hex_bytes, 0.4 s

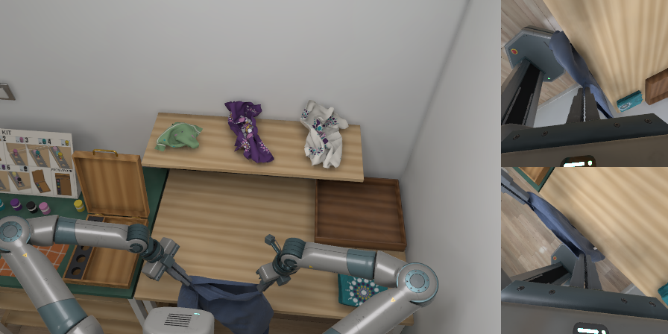R 21 1414 672, -35 94 3, 83 30 47, 4. L -233 1415 699, 48 87 -10, 46 -15 87, 5. Base. Camera 1637, -1 76 64, 100 1 0

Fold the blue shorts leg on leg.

98BA63A3174E90480EFFF9C9A2FA3D70B8B08D3FFF800800800
